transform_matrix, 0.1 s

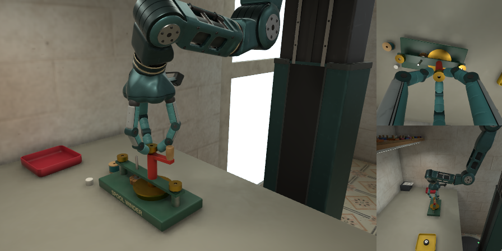R 409 3 132, 0 0 -100, 13 99 0, 24, tips 0 -22 152, 17 10 153, -16 9 152. Base. Camera 628 484 340, -51 -80 -31, -84 54 0
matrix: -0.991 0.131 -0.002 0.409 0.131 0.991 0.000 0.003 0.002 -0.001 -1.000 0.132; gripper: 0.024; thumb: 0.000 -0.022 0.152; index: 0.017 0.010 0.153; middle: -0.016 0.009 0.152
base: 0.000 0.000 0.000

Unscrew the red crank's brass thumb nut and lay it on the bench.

matrix: -0.924 -0.382 -0.001 0.409 -0.382 0.924 -0.001 0.002 0.002 -0.001 -1.000 0.132; gripper: 0.006; thumb: 0.000 -0.015 0.149; index: 0.006 0.004 0.147; middle: -0.007 0.004 0.147
